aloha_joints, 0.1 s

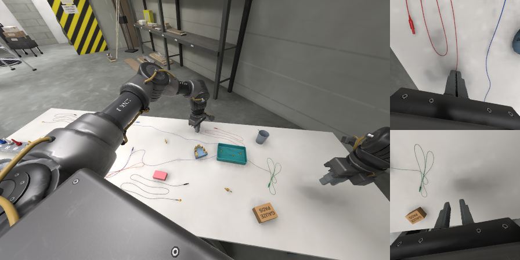R joints 112 41 -118 109 -72 11 -48, 503 -310 143, 0 0 -100, 40 -92 0, 22. L joints 93 19 -126 62 -59 19 35, 640 272 12, 0 0 -100, -98 22 0, 1. Torso joints 726. Base. Head 26 46. Camera 122 35 603, 62 31 -72, 44 -90 0
[1.631, 0.323, -2.205, 1.080, -1.038, 0.327, 0.607, 0.01, 1.951, 0.712, -2.059, 1.900, -1.258, 0.192, -0.835, 0.20, 0.726, 0.000, 0.000, 0.000, 0.455, 0.803]

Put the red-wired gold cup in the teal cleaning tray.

[1.643, 0.327, -2.201, 1.089, -1.048, 0.329, 0.613, 0.00, 1.950, 0.712, -2.059, 1.899, -1.258, 0.193, -0.836, 0.20, 0.726, 0.000, 0.000, 0.000, 0.455, 0.803]
